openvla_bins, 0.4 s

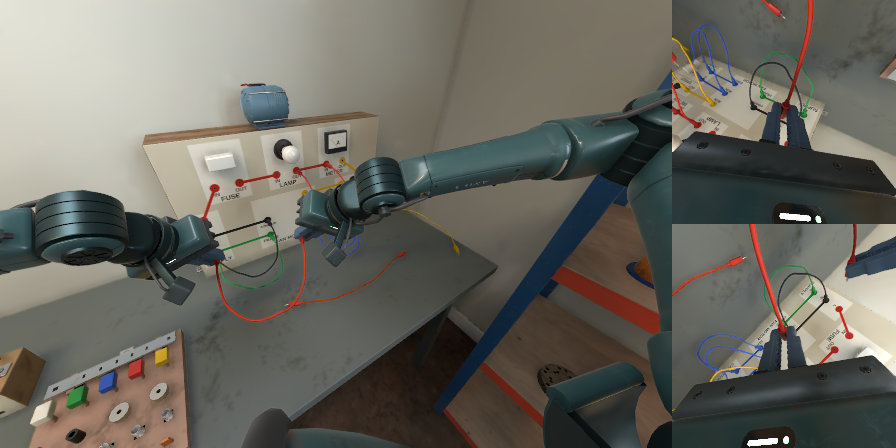R -66 20 454, -60 34 72, -80 -27 -53, 10. L -235 64 429, 12 29 95, -87 49 -4, 10. Base. Head -14 35. Camera 501, 0 -82 -57

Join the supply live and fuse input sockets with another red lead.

47 93 145 107 80 156 0 100 110 165 121 117 107 1 128 128 128 128 128
